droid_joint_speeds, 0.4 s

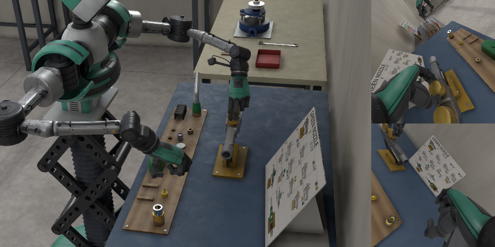R joints 94 101 -93 114 98 -53 -15, 412 -409 1044, 0 -1 -100, 90 43 0, 27, tips 16 17 107, 16 76 107, 6 44 74, -10 40 66, -21 39 60. L joints 75 36 -75 79 104 -64 -49, 528 64 985, -1 -4 -100, -11 99 -3, 33, tips 16 -23 124, 24 -72 126, 6 -70 125, -10 -41 59, -21 -40 53. Torso joints 327. Base. Camera 732 -1568 1969, -19 83 -53, 98 21 -3

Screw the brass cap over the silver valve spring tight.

[0.00, -0.01, 0.00, -0.01, 0.00, 0.00, 0.00, 0.71, 0.000, 0.000, 0.000, 0.000, 0.000, 0.000, 0.000, 0.000, 0.000, 0.000, 0.000, 0.000, 0.000, 0.000, 0.000, 0.28, -0.97, -0.15, -1.59, 0.30, -1.32, -2.06, 0.82, 0.000, 0.000, 0.000, 0.000, 0.000, 0.000, 0.000, 0.000, 0.000, 0.000, 0.000, -0.004, -0.001, -0.003, -0.005, 0.001, 0.000, 0.000, 0.000]
